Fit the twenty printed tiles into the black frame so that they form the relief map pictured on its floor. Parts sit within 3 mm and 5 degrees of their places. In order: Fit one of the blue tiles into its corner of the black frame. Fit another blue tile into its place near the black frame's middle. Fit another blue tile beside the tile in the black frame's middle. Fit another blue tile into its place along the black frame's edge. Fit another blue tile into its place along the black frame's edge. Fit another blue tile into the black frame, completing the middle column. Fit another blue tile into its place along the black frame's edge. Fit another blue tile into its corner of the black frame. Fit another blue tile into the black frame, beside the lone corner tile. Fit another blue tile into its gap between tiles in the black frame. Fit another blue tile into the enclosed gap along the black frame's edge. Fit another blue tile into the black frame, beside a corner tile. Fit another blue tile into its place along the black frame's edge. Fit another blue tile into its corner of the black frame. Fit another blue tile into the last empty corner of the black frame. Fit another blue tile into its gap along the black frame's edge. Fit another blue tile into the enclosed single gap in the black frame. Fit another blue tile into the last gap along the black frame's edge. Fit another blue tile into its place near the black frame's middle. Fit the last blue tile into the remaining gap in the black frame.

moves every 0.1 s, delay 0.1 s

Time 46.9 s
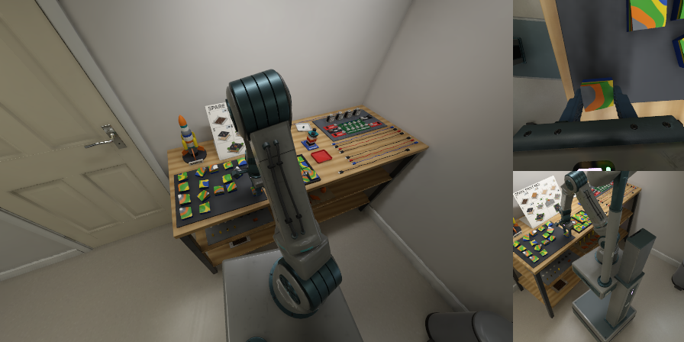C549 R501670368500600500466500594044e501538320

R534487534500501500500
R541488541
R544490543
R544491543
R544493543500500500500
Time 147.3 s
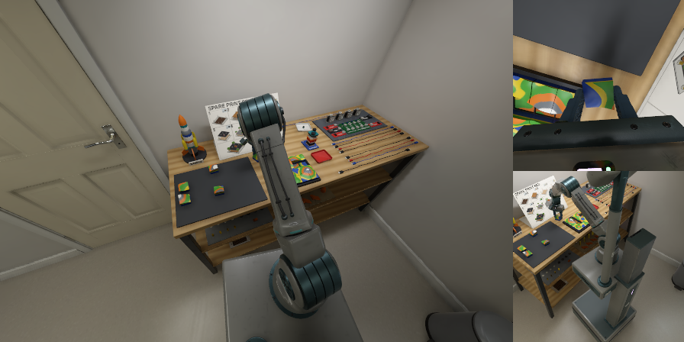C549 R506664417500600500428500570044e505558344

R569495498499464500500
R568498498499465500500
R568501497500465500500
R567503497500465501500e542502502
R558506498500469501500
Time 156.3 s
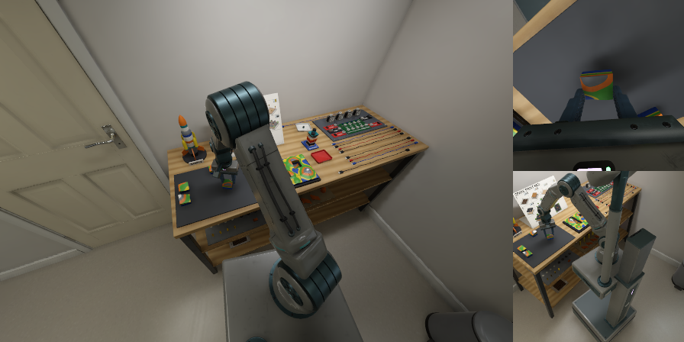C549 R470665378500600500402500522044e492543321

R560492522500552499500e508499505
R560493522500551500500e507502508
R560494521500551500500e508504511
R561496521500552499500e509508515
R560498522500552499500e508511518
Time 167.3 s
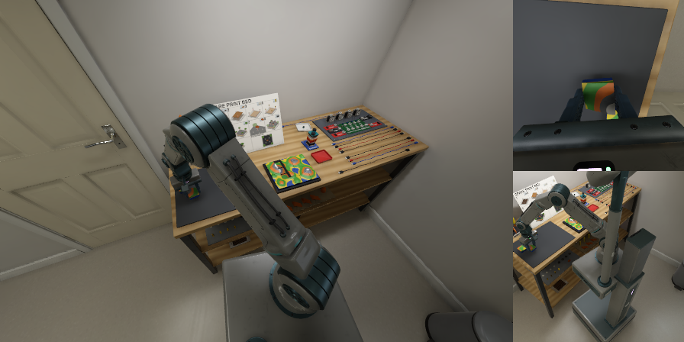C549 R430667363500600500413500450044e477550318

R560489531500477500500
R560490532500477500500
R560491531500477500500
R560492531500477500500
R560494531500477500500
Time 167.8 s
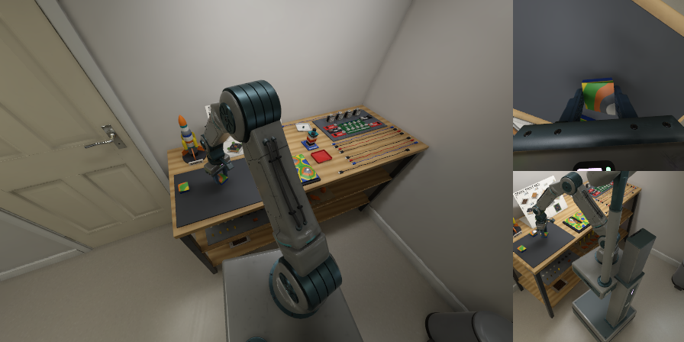C549 R462661379499600501442500419044e499543326

R560495531500477500500
R560497532500477500500
R560498532500477500500
R560500531501477500500
R560501531501477500500
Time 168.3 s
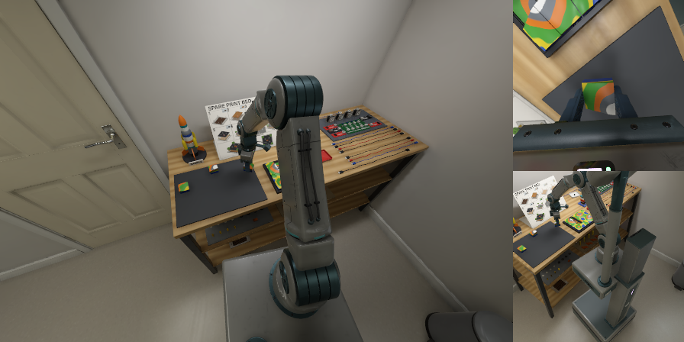C549 R494659396499600500481500402044e520544334

R560503531501477500500
R556505529500478500500e532515514
R549506525500481500500e527516513
R537508519501485500500
R525510513501490500500
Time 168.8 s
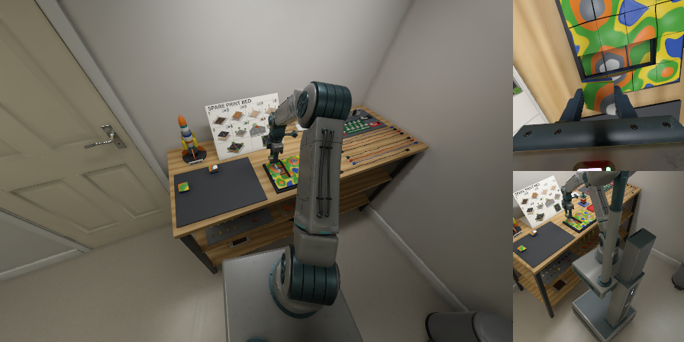C549 R523661411498600500519501402044e539551342

R514511507501495499500
R504510503
R500508500500499500500
hold
hold
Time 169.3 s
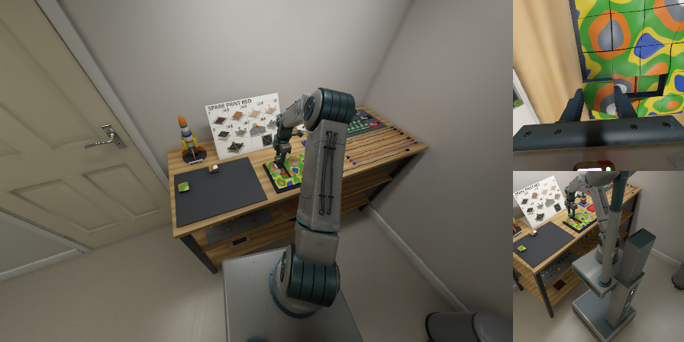C549 R532666416498600501532502405044e543556345

hold
hold
R498501499
R497501497
R496501496
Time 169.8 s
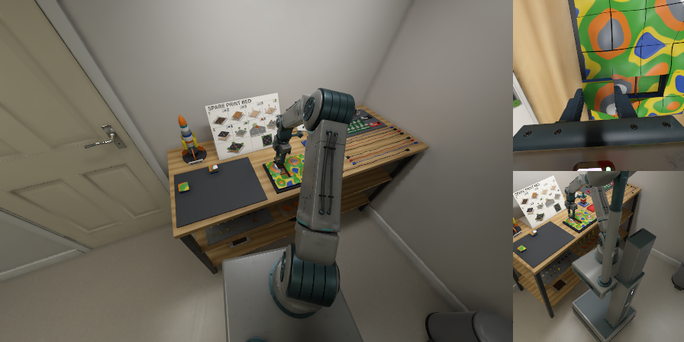C549 R532667415498600501532502405044e543556345

R497502497
R498504499
R499506500
R500506500
R500505500
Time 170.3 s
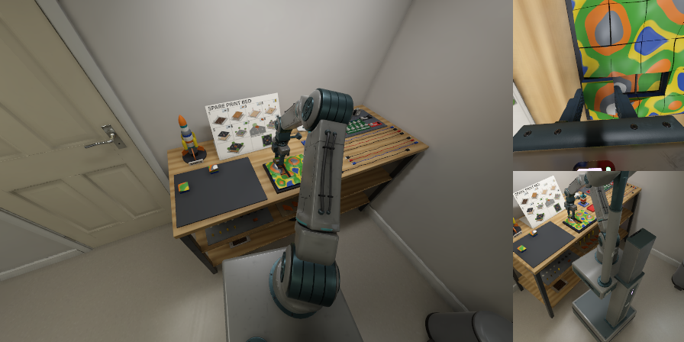C549 R530669414498600501532501405044e542556345

R500505500
R500505500
R500506500
R500506500
R500506500
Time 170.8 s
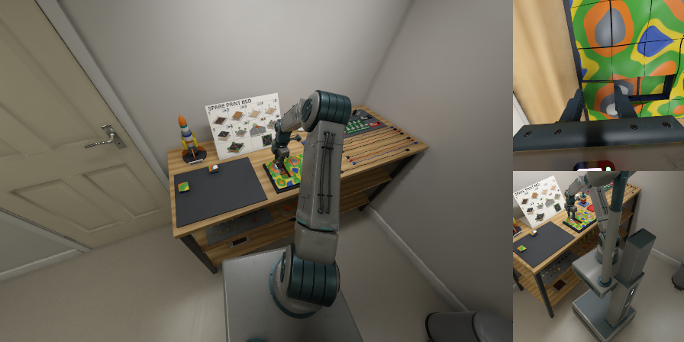C549 R530672414498600501532502405044e542558347

R500505500
R500505500
hold
R500501500
hold
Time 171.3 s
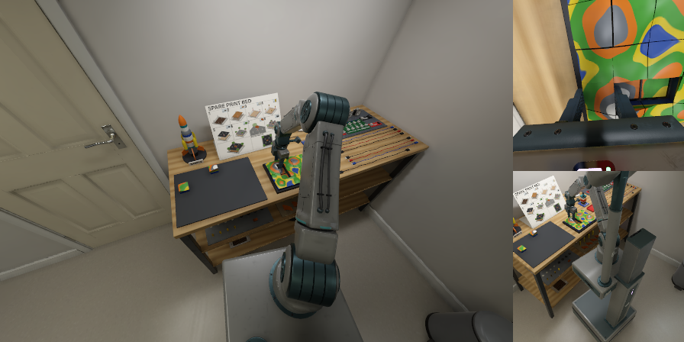C549 R530674414498600501532502405044e542559348

hold
R500500500500500499511
hold
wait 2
R500497500
R500490500
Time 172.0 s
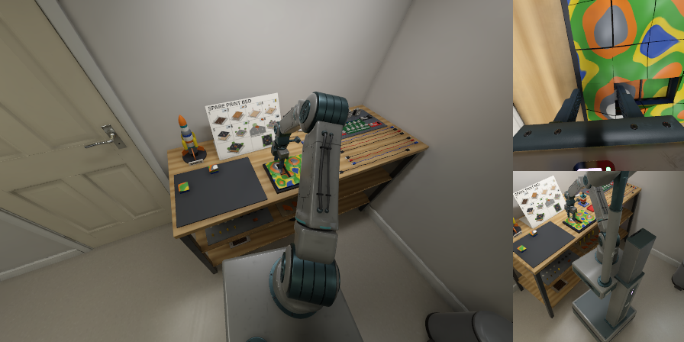C549 R530674414499600501532501405055e542559348

R500484500
R500480500
R497480499
R492483497499503500500
R482486493499507500500
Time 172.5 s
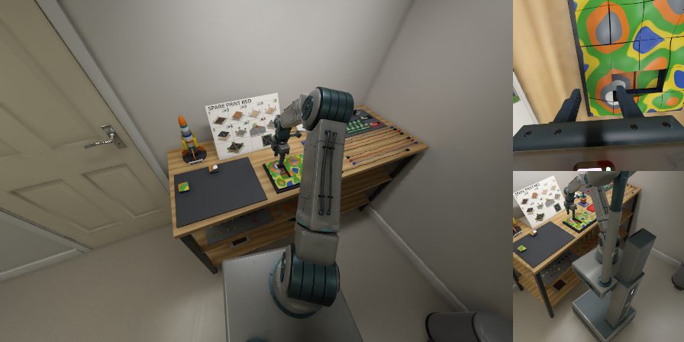C549 R530666414499600501532501405055e542555344

R469489490500511500500
R456492485500516500500
R445494482500520500500
R439496480500522500500
R438498478500523500500
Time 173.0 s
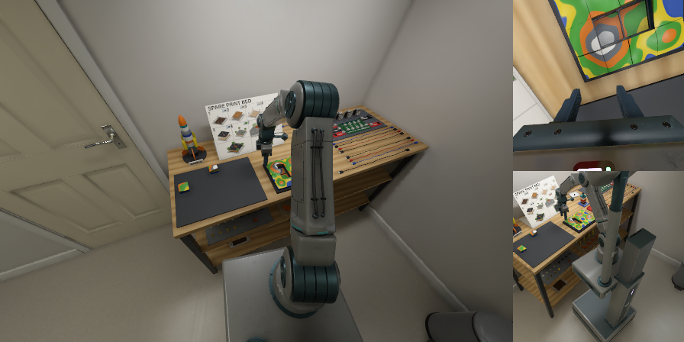C549 R511660408499600501508501400055e530549340

R438500478500523500500
R438502479499523500500
R437504479499523500500
R437505479500523500500
R438505479500523500500
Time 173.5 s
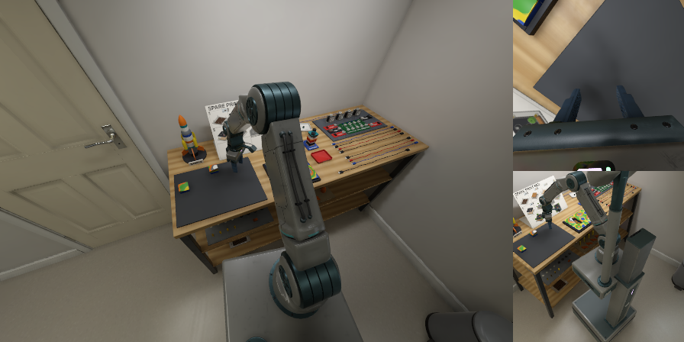C549 R474661395500600500461500408055e509548336

R438506479500523500500
R438507479500523500500
R438508479500523500500
R438508478500524500500
R438507479501524500500
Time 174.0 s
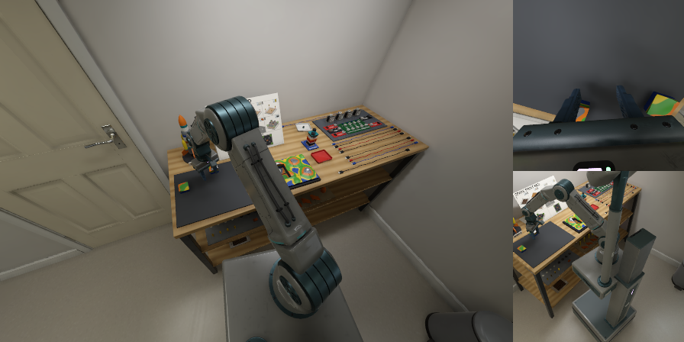C549 R440665384500600500426500433055e487554330

R442507480501522500500
R450506482500518501500
R462506487500514501500
R475504492500510500500
R486503495500505500500
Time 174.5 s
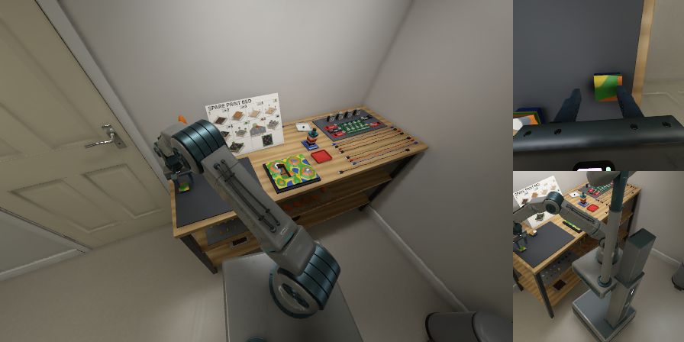C549 R413668375500600500407500462055e469564324

R495501498
hold
hold
R500500500
R500501500
R501503500
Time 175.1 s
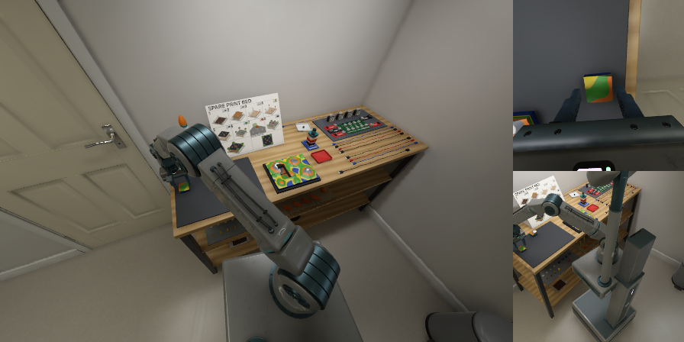C549 R411669374500600500407500464055e466566323

R501505499
R500506499500499500500
R500506499
R500505500
R500504500
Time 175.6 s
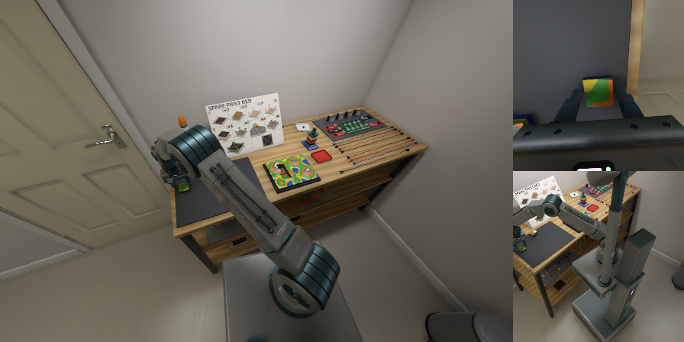C549 R411672374500600500407500464055e466567323

hold
hold
R501499500500500500460
R501499500500500500460
R501500500500500500460
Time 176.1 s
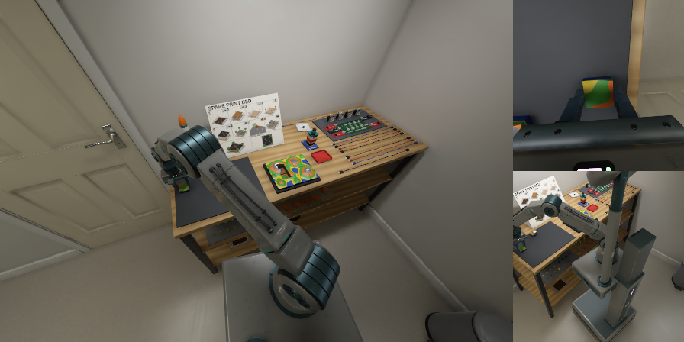C549 R411672374500600500407500464045e466568324

R500500500500500500490
R500500500500500500490
R500498500500500500490
R500495500
R504491501500502500500
R510488502500504500500
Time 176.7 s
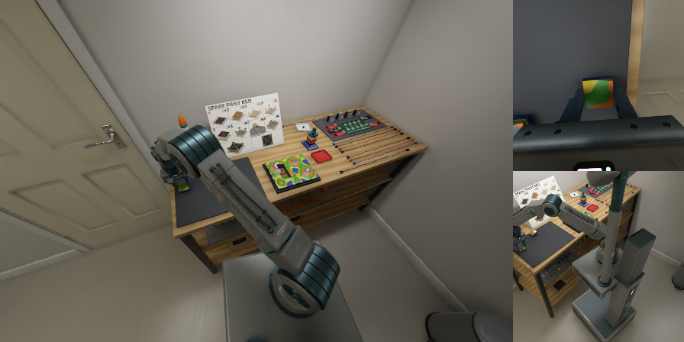C549 R411671374500600500407500464044e466567323

R523487504500508500500
R536487506500513500500
R549487507500518500500
R559488509500521500500e525471494
R565489510500523500500
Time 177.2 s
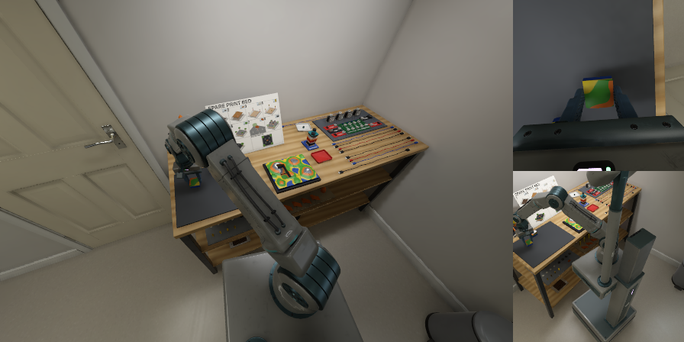C549 R426665376500600500402500482044e474557322

R567490510500524500500
R567492510500524500500
R566494510500524500500
R566495510500524500500
R566496510500524500500
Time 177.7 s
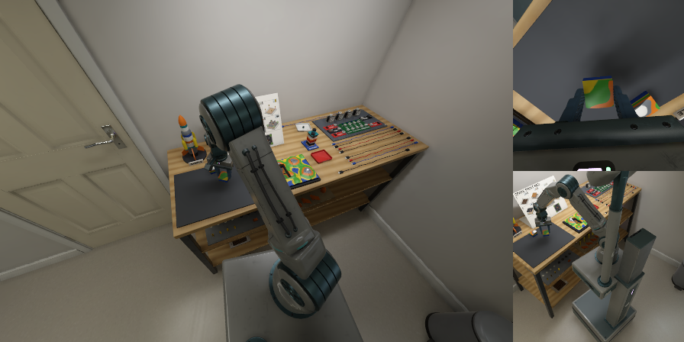C549 R465660382499600500405499531044e489544321

R566498510500524500500
R566499510500524499500
R566500511500524499500
R566502510500524500500
R567504510500524500500
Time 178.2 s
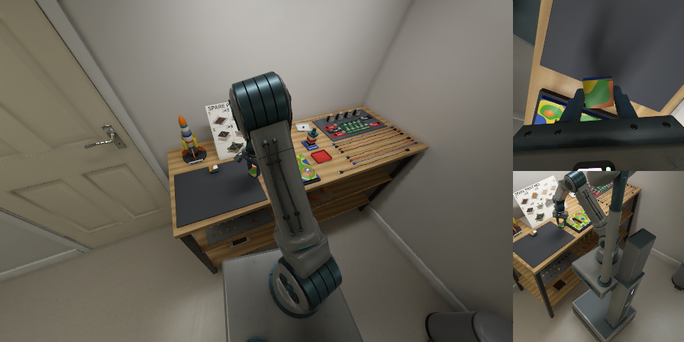C549 R501660387500600501429499570044e502540323

R566505510500524500500
R560506509500522500500
R552506508500519500500
R538506506500514500500
R525506503500509500500
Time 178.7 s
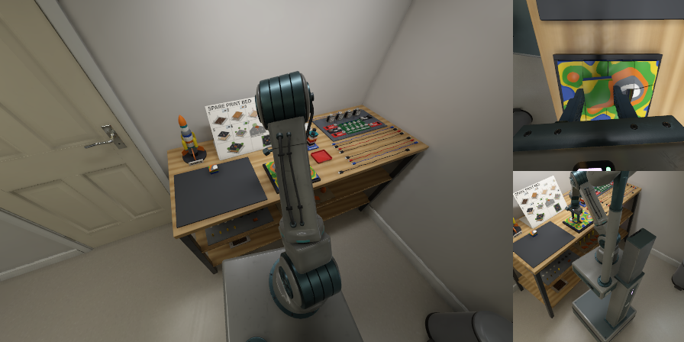C549 R533663392499600500462499593044e513543331

R512504502500505500500
R504501501
hold
R500500500
hold
R499502500
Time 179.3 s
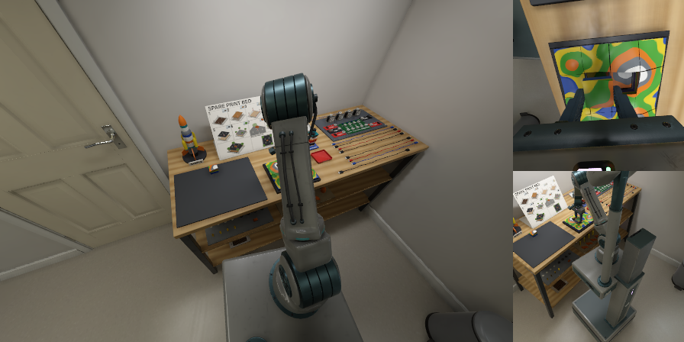C549 R538664393499600500468499595044e516544334

R499503500499500499500
R499505500
R499506500
R500506499
R500505499
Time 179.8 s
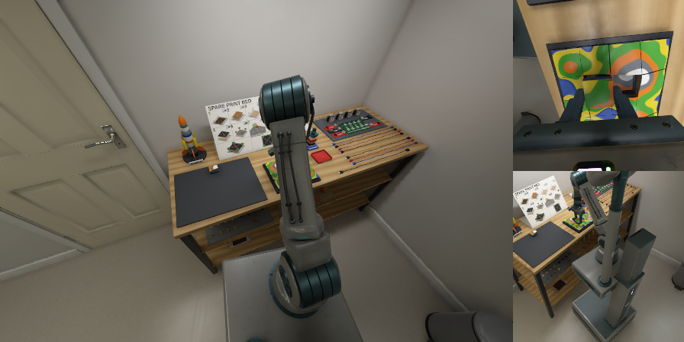C549 R537667393500600500468500595044e515546335

R500505500
R500506500
R500506500
R500505500
R500505500
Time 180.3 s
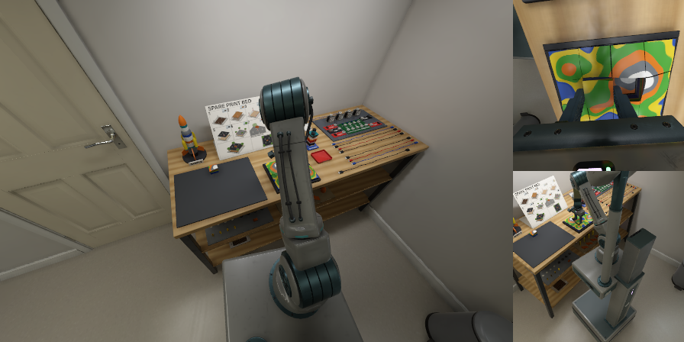C549 R537669392500600499468500595044e515547337

R500505500
R500505500
R500503500
hold
hold
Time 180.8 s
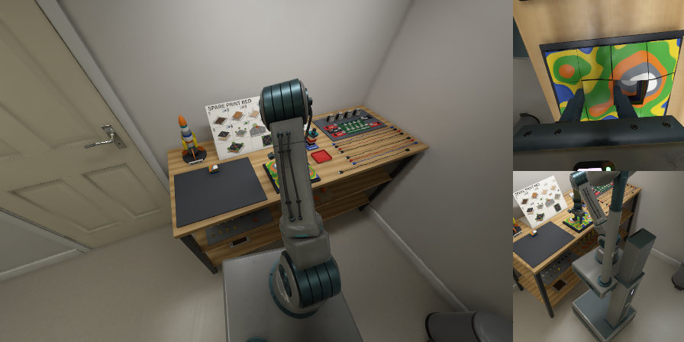C549 R537672393500600500468500595044e515548338

R500500500500500500510
R500500500500500500508
hold
hold
hold
R500498500
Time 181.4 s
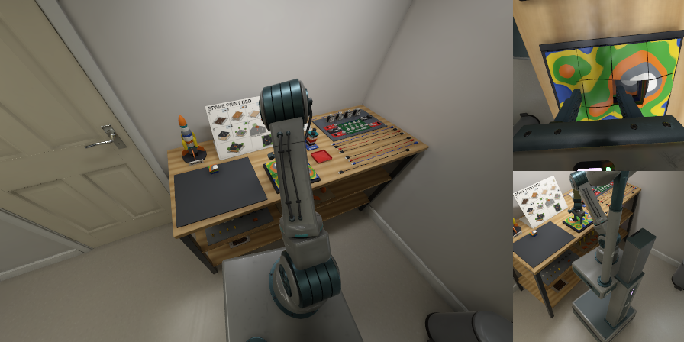C549 R537672393500600499468500595054e515548338

R500496500
R500496500
hold
hold
R500499500500500500503
